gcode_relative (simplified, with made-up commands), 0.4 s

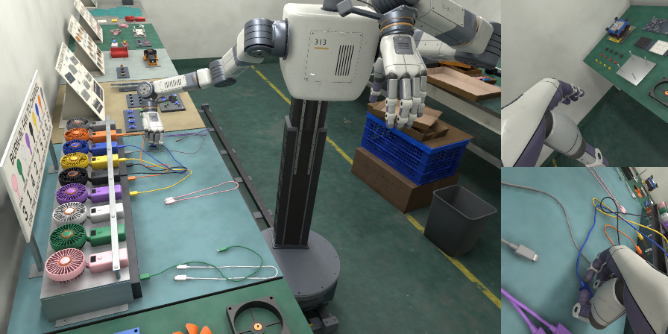R -95 -616 4, 7 -13 -99, 90 44 0, 6, tips 17 32 104, 18 62 105, 6 44 71, -10 41 63, -21 39 57. L 607 -16 497, 0 0 -100, -100 0 0, 96, tips 15 12 123, 21 -106 124, 4 -106 125, -13 -107 122, -28 -104 102. Base. Camera 1285 -321 791, -84 6 -54, 4 100 5

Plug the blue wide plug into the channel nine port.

T1 G91 G1 X-0.3 Y1.7 Z15.6 A-11.7 B-5.0 C-5.1 S12.9
T1 M100 (thumb) -0.7 -9.7 3.1
T1 M100 (index) -1.6 8.5 3.7
T1 M100 (middle) 0.1 -1.0 3.7
T1 M100 (ring) 0.0 0.6 3.3
T1 M100 (little) 0.5 -0.3 1.9
